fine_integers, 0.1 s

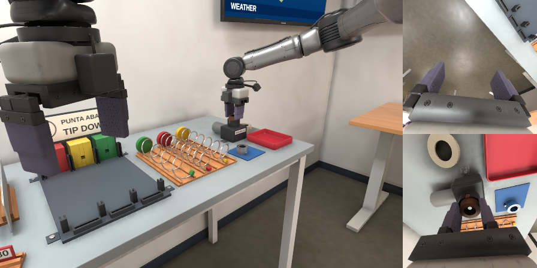R 432 -621 97, 0 -1 -100, -85 53 0, 38. L 444 64 246, 0 0 -100, 0 -100 0, 94. Base. Camera 228 254 343, 34 -88 -34, -93 -35 -2
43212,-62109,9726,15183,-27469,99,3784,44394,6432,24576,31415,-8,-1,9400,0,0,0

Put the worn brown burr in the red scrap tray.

42986,-62168,12027,15344,-27478,73,2735,44407,6415,24593,31413,-8,1,9400,-21,13,-1
